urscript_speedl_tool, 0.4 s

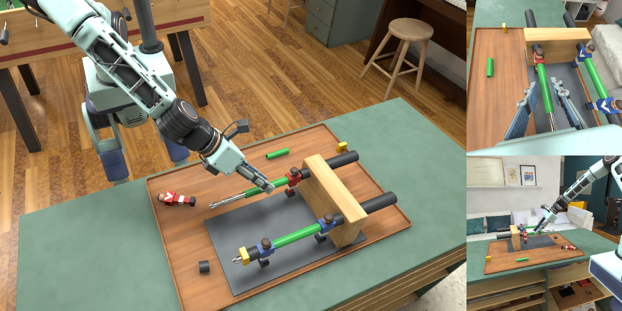R 63 653 487, 65 76 0, 37 -31 -88, 33. Base. Camera 1592, -1 75 66, 100 2 0

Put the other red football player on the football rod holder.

speedl(in_tool([-0.051, -0.039, -0.137, -0.05, -0.01, 0.20]), a=5)
rq_move(195)
set_base([0.000, 0.000, 0.000])
